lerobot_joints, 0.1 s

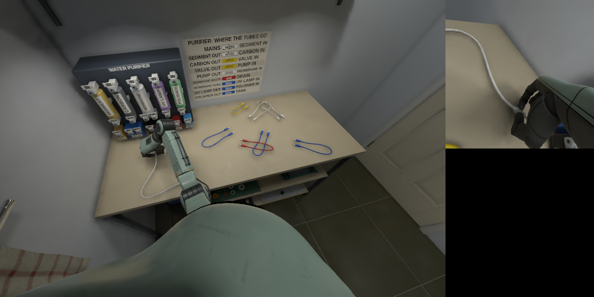R joints -36 31 80 32 -88 -77, 535 463 17, 24 9 -97, -40 92 -1, 0, tips 23 42 128, 26 68 131, 8 54 75, -14 51 67. Torso joints 572. Base. Head 9 54. Camera 103 12 744, 59 9 -80, 15 -99 0
{"j1.pos": -35.9, "j2.pos": 31.0, "j3.pos": 80.2, "j4.pos": 32.3, "j5.pos": -88.4, "j6.pos": -76.8, "grip.pos": 0, "thumb_x.pos": 23.1, "thumb_y.pos": 41.9, "thumb_z.pos": 128.2, "index_x.pos": 26.3, "index_y.pos": 67.5, "index_z.pos": 130.7, "middle_x.pos": 8.1, "middle_y.pos": 54.3, "middle_z.pos": 75.0, "ring_x.pos": -13.6, "ring_y.pos": 51.4, "ring_z.pos": 67.3, "t1.pos": 572.4, "forward.pos": 0.0, "left.pos": 0.0, "turn_left.pos": 0.0, "pan.pos": 8.8, "tilt.pos": 53.6}

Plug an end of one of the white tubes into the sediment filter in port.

{"j1.pos": -35.8, "j2.pos": 32.8, "j3.pos": 74.6, "j4.pos": 33.8, "j5.pos": -85.6, "j6.pos": -79.3, "grip.pos": 0, "thumb_x.pos": 25.5, "thumb_y.pos": 54.4, "thumb_z.pos": 122.1, "index_x.pos": 27.3, "index_y.pos": 55.6, "index_z.pos": 123.7, "middle_x.pos": 8.1, "middle_y.pos": 53.7, "middle_z.pos": 75.3, "ring_x.pos": -13.6, "ring_y.pos": 51.0, "ring_z.pos": 67.3, "t1.pos": 572.4, "forward.pos": 0.0, "left.pos": 0.0, "turn_left.pos": 0.0, "pan.pos": 8.8, "tilt.pos": 53.6}
